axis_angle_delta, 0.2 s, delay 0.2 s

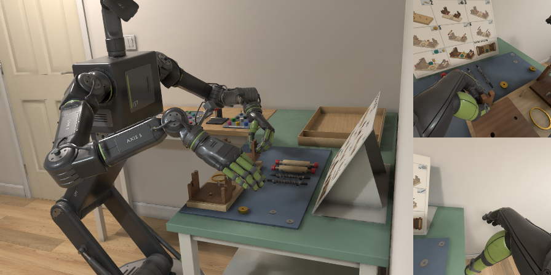R 586 -314 174, 36 28 -89, 87 -44 22, 96, tips 15 -12 123, 21 106 124, 4 106 125, -13 107 122, -28 104 102. L 477 98 95, -15 -59 -79, -98 20 4, 5, tips 15 -35 125, 21 -55 125, 4 -53 125, -13 -51 122, -28 -51 109. Base. Camera 927 -1214 608, -41 85 -31, 91 41 -9

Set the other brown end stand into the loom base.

right position: 0.0 0.0 0.0; thumb: 0.0 0.0 0.0
left position: 0.0 0.0 -1.0; rotation: 0.01 0.92 0.40 0.1; gripper: 0.0; thumb: -0.1 -2.2 -0.9; index: -0.1 1.0 -0.4; middle: 0.1 0.7 -0.3; ring: 0.1 0.3 -0.1; little: 0.0 0.0 0.0
base: 0.0 0.0 0.0
